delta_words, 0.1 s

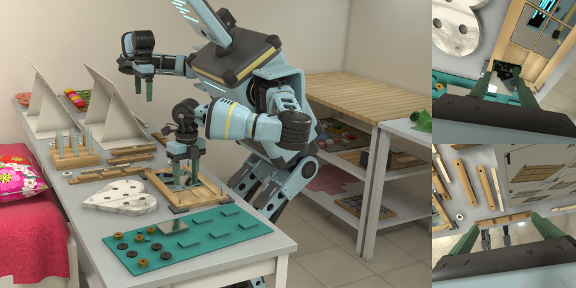R -263 514 1963, 0 100 0, -46 0 89, 110. L -72 640 1459, 0 100 -1, 80 1 60, 55. Base. Camera 727, 1 34 94, 100 -3 0

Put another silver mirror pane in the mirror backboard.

R right 0 L left 2 down 14 away 28 cw 9 close 10 B500500500
